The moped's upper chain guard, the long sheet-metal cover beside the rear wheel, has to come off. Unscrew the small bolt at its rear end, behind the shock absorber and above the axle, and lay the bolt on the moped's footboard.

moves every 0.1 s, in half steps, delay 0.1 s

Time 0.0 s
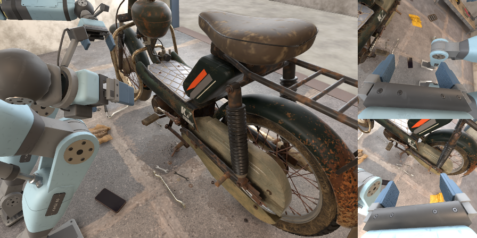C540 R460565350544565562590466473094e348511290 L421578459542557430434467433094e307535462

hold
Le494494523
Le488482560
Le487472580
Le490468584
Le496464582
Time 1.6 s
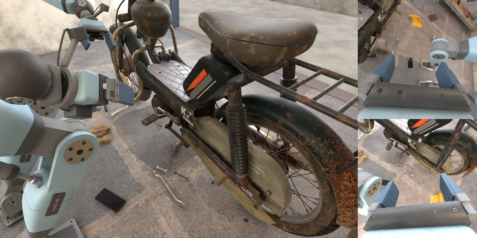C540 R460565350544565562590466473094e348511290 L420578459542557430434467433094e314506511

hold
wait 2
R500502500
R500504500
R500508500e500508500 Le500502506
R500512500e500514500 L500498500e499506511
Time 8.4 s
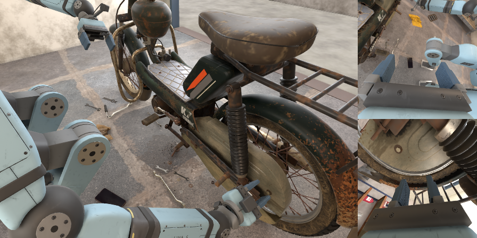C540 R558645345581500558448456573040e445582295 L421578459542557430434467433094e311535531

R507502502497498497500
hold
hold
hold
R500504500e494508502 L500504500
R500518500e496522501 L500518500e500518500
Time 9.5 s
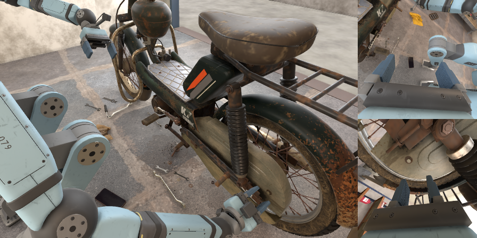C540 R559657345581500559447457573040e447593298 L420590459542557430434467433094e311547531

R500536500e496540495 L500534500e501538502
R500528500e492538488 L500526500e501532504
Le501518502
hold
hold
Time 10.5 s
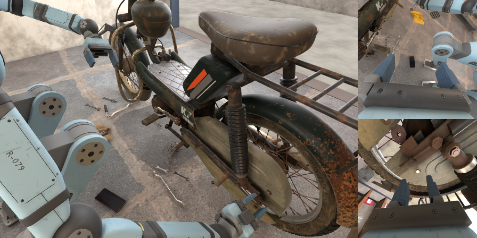C540 R559663345581500559450448569038e447600296 L420596459542557430434467433094e311553531

R524500518559500541500
R531500522563500547500
R531500522563500547500
R526500518559500541500
R518500514552500537500
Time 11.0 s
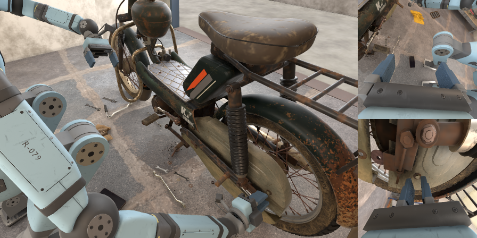C540 R566663350581500559480406527018e457597302 L420596459542557430434467433094e311553531

R510500507539500528500
R505500503526500520500
R501500502513500511500
hold
hold
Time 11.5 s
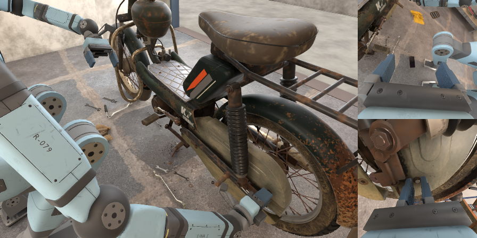C540 R568663352581500559500400500018e459596303 L420596459542557430434467433094e311553531

hold
R502500501
R507500502
R507500504
R505500505
R505500503
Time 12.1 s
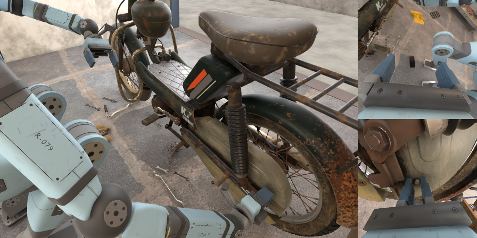C540 R569663352581500559500400500018e460596304 L420596459542557430434467433094e311553531

R505500503
R504500505
R504500505
R505500503
R507500504
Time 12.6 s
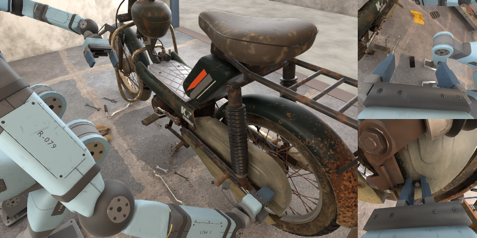C540 R570663353581500559500400500018e461596306 L420596459542557430434467433094e311553531

R507500504
R500500500
hold
hold
hold
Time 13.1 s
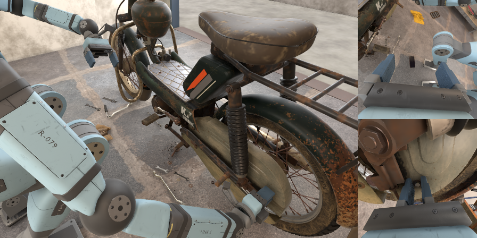C540 R570663353581500559500400500018e461596306 L420596459542557430434467433094e311553531

hold
hold
R499498498
R498498499502500499482
hold
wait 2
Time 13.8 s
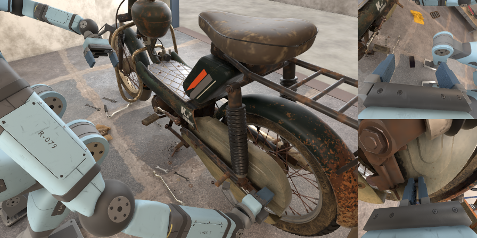C540 R570663353581500559500400500008e461596306 L420596459542557430434467433094e311553531

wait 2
R500500500490500493500
R500500500474500482500
R500500500448500465500
R500500500427500448500
R500500500419502442500
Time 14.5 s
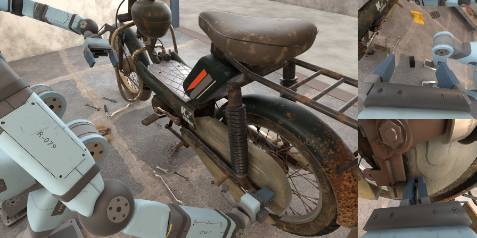C540 R570663353581500559475410534008e460597306 L420596459542557430434467433094e311553531

R500500500417502440500
R500500500417500440500
R500500500417500440500
R502502499417502440500
R502502499417502440500
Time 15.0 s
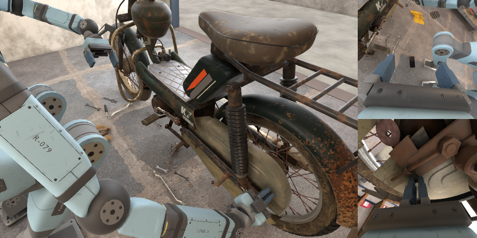C540 R570663353581500559442484580008e457599309 L420596459542557430434467433094e311553531

R502502499417500442500
R501502498417500442500
R501502498417502440500
R501502498417502440500
R501502498417502440500
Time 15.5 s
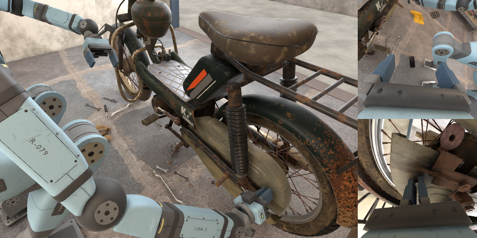C540 R569663353581500559459573556008e455601311 L420596459542557430434467433094e311553531

R501500498417500440500
R503500497417500440500
R503500497417502440500
R503500497417502440500
R503500497419502440500
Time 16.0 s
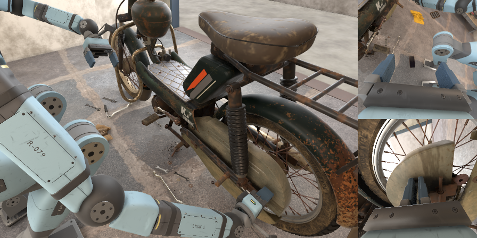C540 R569663353581500559512598483008e453603314 L420596459542557430434467433094e311553531

R501498496419502440500
R501498496417500440500
R501498496417500440500
R498498494421502441500
R498498494435502452500
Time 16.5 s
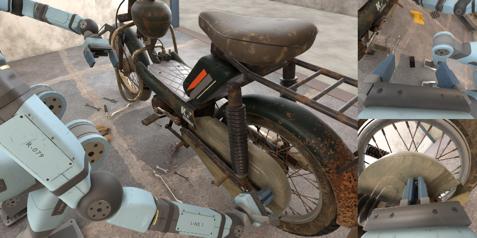C540 R569663353581500559552547429008e451605318 L421596459542557430434467433094e311553531

R496498495453500465500
R496498495476500482500
R496498495492500494500
R496498495499500498500
hold
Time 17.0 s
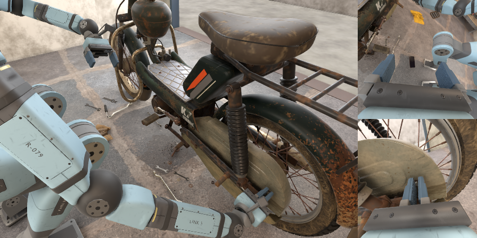C540 R569663353581500559559511420008e451605319 L421596459542557430434467433094e311553531

hold
R500498500500500500500
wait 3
R500498500500500500510
R500498500500500500509
hold
hold
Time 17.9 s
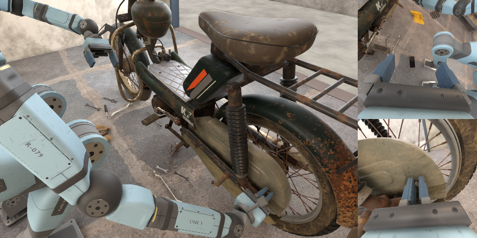C540 R570663353581500559559511420018e451605319 L420596459542557430434467433094e311553531

R500502500502500501500
R500500500518500512500
R499498498538500525500
R499500498559500541500
R502502499576500555500
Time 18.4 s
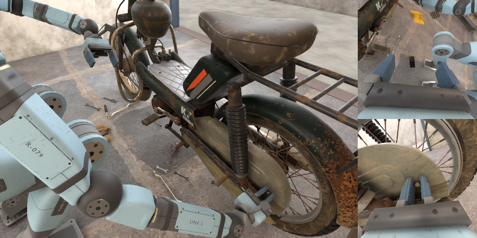C540 R569663353581499559555535424017e451605318 L420596459542557430434467433094e311553531

R502500501583500560500
R500500500584500562500
R500500500586500561500
R500500500586500561500
R501500502586500561500
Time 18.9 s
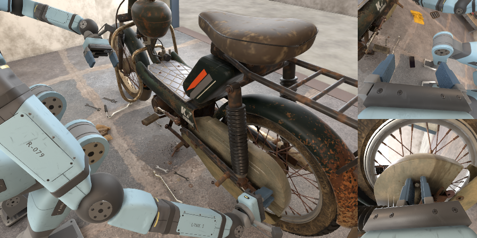C540 R570663353581500559514597481017e453603315 L420596459542557430434467433094e311553531

R500500500586500561500
R500500500586500561500
R500500500586498561500
R500500500586498561500
R500500500586500563500
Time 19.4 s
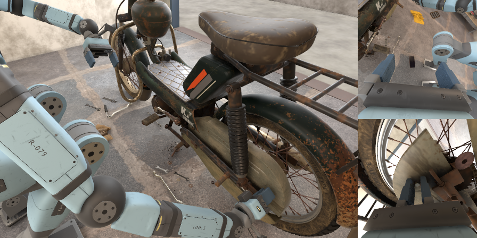C540 R570663353581499559456565562017e455601312 L420596459542557430434467433094e311553531

R500500500586500563500
R500498500586500561500
R500500500586500561500
R500500500586500561500
R502500499586500561500
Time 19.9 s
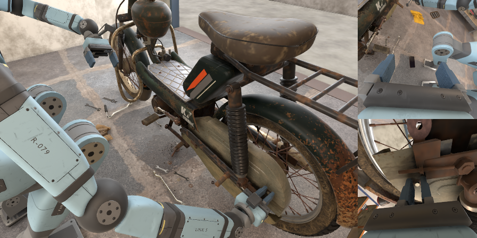C540 R570663353581500558443480579017e457599309 L420596459542557430434467433094e311553531

R500500500586498561500
R500500500586498561500
R500500500586500561500
R500500500586500561500
R500500500586500561500
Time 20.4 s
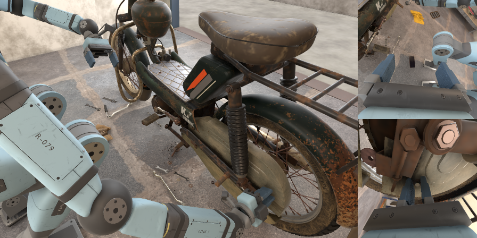C540 R570663353581500559479407529017e460597307 L420596459542557430434467433094e311553531

R500500500586500561500
R500498500583500560500
R500500500570500551500
R500500500553500539500
R500500500531500520500
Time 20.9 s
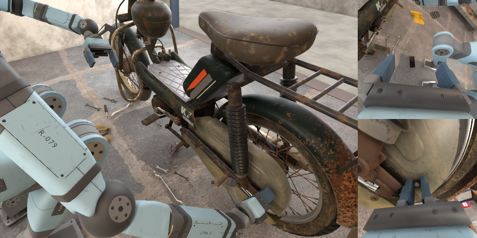C540 R570663353581500558532417455017e462595305 L420596459542557430434467433094e311553531

R500500500510500507500
hold
R500500500500500500490
hold
hold
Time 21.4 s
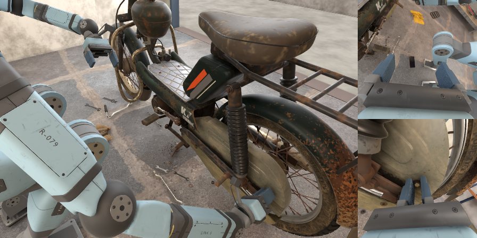C540 R570663353581500558535420451011e462595305 L420596459542557430434467433094e311553531

hold
R500500500498500499500
R500500500484500488497
R500500500466500476500
R500500500445500461500
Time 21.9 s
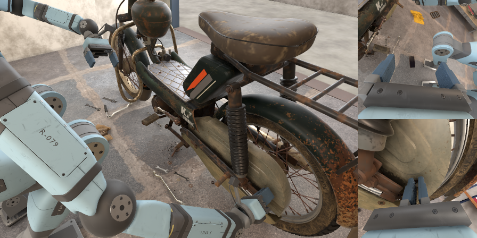C540 R570663353581500558527412462008e462595305 L420596459542557430434467433094e311553531

R499500498425500446500
R500500500417500440500
R499500498414500439500
R500500500414500439500
R499500498414500439500
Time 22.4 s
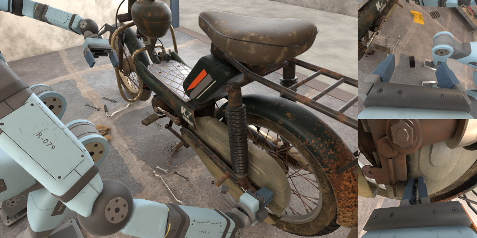C540 R570663353581500559469415542008e459597307 L420596459542557430434467433094e311553531

R500500500414500439500
R499500498412500438500
R500500500412500438500
R499500498414502439500
R500500500414502439500
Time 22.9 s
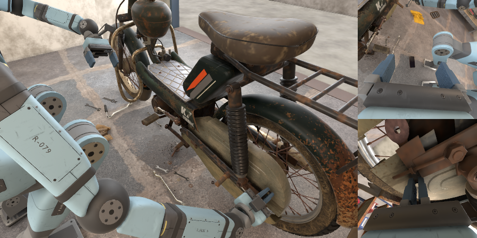C540 R570663353581500559441489580008e457600309 L420596459542557430434467433094e311553531

R499500498414500439500
R500500500414500439500
R499500498414502437500
R500500500414502439500
R500500500414500439500
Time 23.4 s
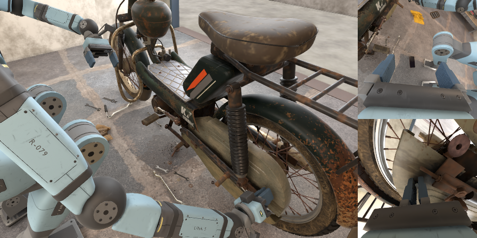C540 R570663353581500559468584544008e454602312 L420596459542557430434467433094e311553531

R500500500414500439500
R500500500416502437500
R499500498414500437500
R500500500414500439500
R499500498414502439500
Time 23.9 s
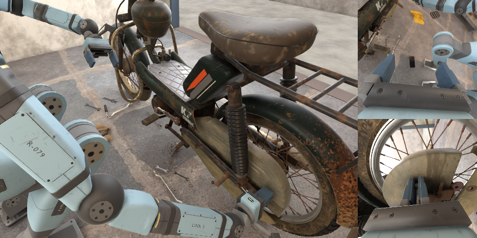C540 R570663353581500559519595474008e452603315 L420596459542557430434467433094e311553531

R499500498414502437500
R497500497414500437500
R497500497416500438500
R497500497430500449500
R495500495447500461500
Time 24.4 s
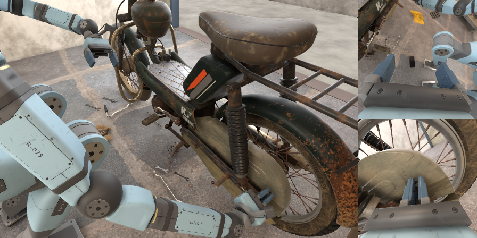C540 R570663353581500559556528422008e451605319 L420596459542557430434467433094e311553531

R495500495471500477500
R495500495490500493500
hold
hold
R500500500500500500500
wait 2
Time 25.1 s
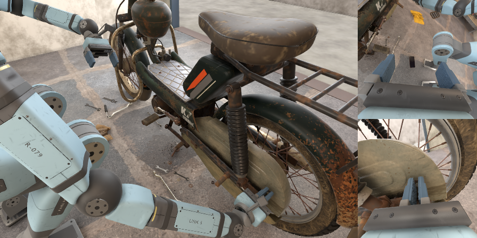C540 R570663353581500559558511419008e450605320 L420596459542557430434467433094e311553531

hold
R500500500500500500508
hold
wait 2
R500500500507500502500
R499500498525500516500
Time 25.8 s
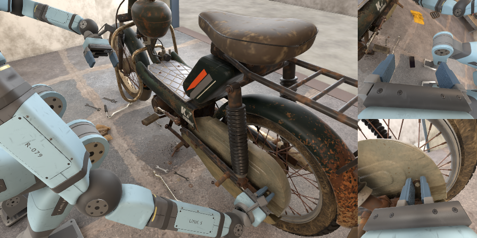C540 R569663353581500559558513420016e451605320 L420596459542557430434467433094e311553531

R499500498544500531500
R500500500563500547500
R501500502578500557500
R501500502585500559500
R502500499586500561500
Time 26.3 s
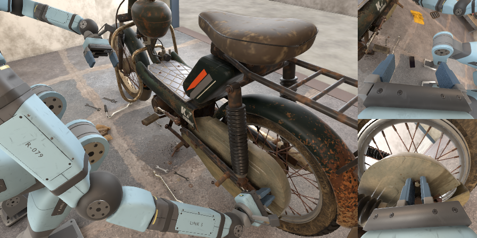C540 R569663353581500558537578449016e452604317 L420596459542557430434467433094e311553531

R502500499586498561500
R501500502586500561500
R501498502586500561500
R500498500586500561500
R500500500586500561500
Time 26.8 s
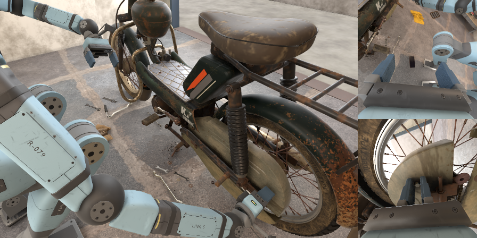C540 R570663353581500559482595526016e453603313 L420596459542557430434467433094e311553531

R500502500586500561500
R500500500586500561500
R500500500586498561500
R500500500586498561500
R500500500586500561500
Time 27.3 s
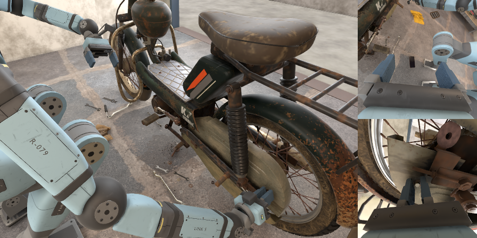C540 R570663353581500559442515580016e456600310 L420596459542557430434467433094e311553531

R500500500586500563500
R500500500586500563500
R500500500586500561500
R500500500586500561500
R501500502586498561500
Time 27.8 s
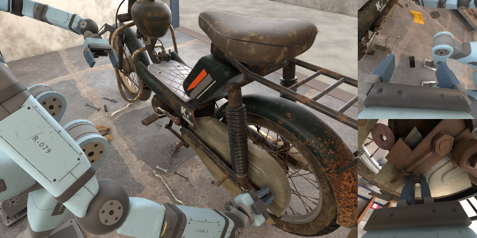C540 R570663353581500559462424553016e458598307 L420596459542557430434467433094e311553531

R501500502586498561500
R500500500586500561500
R500498500586500561500
R501500502586500561500
R502500499581500558500
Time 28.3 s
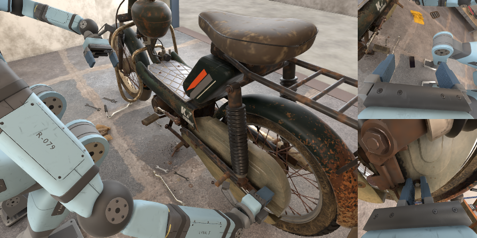C540 R570663353581500559517404477016e461596306 L420596459542557430434467433094e311553531

R500500500565500546500
R500500500547500533500
R501500502526500518500
hold
hold
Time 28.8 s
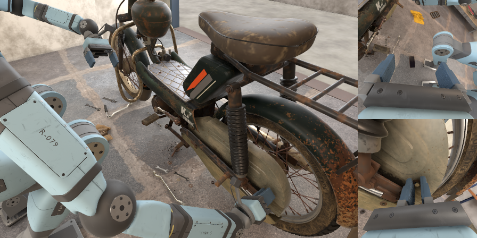C540 R570663353581500559535420451016e462595305 L420596459542557430434467433094e311553531

R500500500499500498490
hold
hold
hold
hold
hold
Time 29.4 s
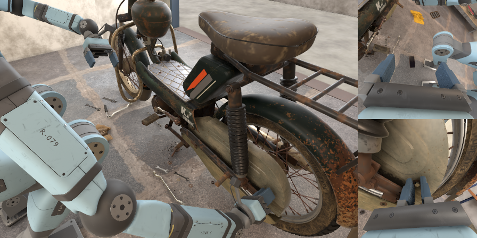C540 R570663353581499559535420451009e462595305 L420596459542557430434467433094e311553531

hold
hold
R500500500495500497497
R500500500480500487500
R500500500461500473500
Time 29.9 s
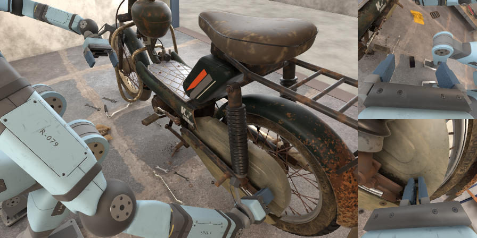C540 R570663353581500559531415457008e462595305 L420596459542557430434467433094e311553531

R500500500438500455500
R500500500420500444500
R500500500415500441500
R500500500414500439500
R500500500414500437500
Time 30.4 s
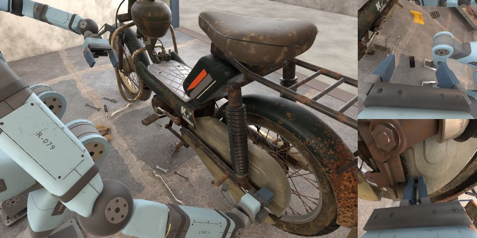C540 R570663353581500559482405524008e460597307 L420596459542557430434467433094e311553531

R500500500414500439500
R500500500412502440500
R500500500412502440500
R500500500414500439500
R500500500414500439500
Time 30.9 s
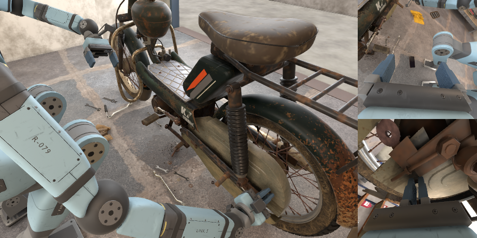C540 R570663353581500559443475578008e457599308 L420596459542557430434467433094e311553531

R500500500414502437500
R500500500414502437500
R500500500414500439500
R500500500414500439500
R499500498414502437500
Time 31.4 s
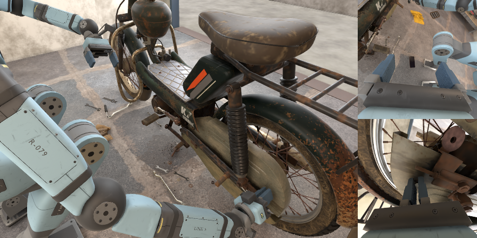C540 R569663353580500559457569558008e454601311 L420596459542557430434467433094e311553531

R502500499416502437500
R501500498416500438500
R502500499414500439500
R501500498414502437500
R499500498416502437500
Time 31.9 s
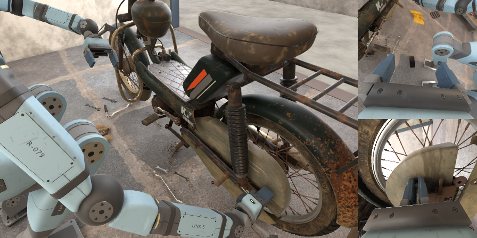C540 R569663353581500559511598484008e452603315 L420596459542557430434467433094e311553531

R499500498414502437500
R499500498414500437500
R499500496414500439500
R497498497419500442500
R497498497435500452500
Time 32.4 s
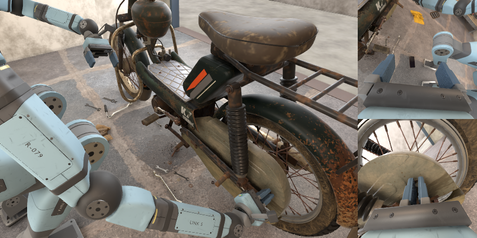C540 R569663353581501559554538425008e450605318 L421596459542557430434467433094e311553531

R496498495455500465500
R496498495476500482500
hold
hold
R500500500500500500500
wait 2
